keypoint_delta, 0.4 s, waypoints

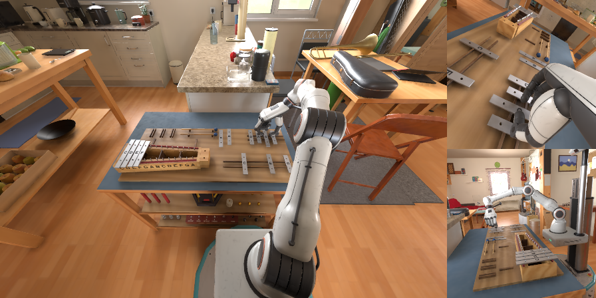R 245 585 628, -1 99 -16, -100 -1 5, 11, tips 24 44 155, 24 90 157, 9 62 106, -14 57 94, -31 55 84. Base. Head 0 48. Camera 1349, 0 74 67, 100 0 0

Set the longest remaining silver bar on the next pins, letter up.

R500511499505499499496499499t500500500i500500500m500500500r500500500l500500500 B500500500 E501500
